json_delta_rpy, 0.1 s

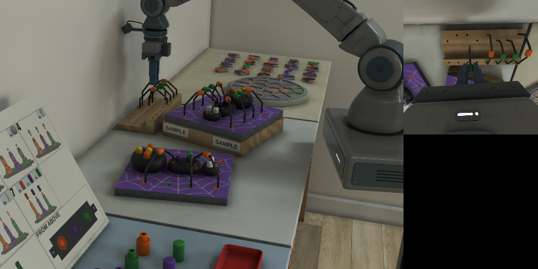R 666 -207 934, 0 0 -100, -13 -99 0, 12. Base. Camera 465 1450 1419, 3 -93 -36, -100 -5 5

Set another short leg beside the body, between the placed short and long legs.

{"arm": {"position": {"x": -6.0, "y": 24.5, "z": 6.1}, "rotation": {"roll": 0.1, "pitch": 0.2, "yaw": 4.7}, "grip": 0.00}}
